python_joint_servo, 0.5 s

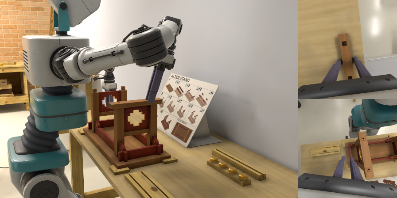R joints 121 66 -102 117 -56 105 71, 309 -279 259, -26 8 -96, 29 96 0, 21. L joints 85 73 -104 80 -88 71 6, 442 518 16, 0 0 -100, 1 100 0, 54. Torso joints 339. Base. Camera -170 -1189 494, 45 86 -22, 89 -46 1
right.servo_j([2.109, 1.152, -1.774, 2.039, -0.985, 1.829, 1.237])
right.gripper.move(0.021)
left.servo_j([1.483, 1.279, -1.810, 1.400, -1.539, 1.247, 0.105])
left.gripper.move(0.054)
torso.move(0.339)
base.move(0.000, 0.000, 0.000)

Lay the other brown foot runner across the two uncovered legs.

left.servo_j([1.482, 1.279, -1.810, 1.400, -1.539, 1.248, 0.111])
left.gripper.move(0.025)
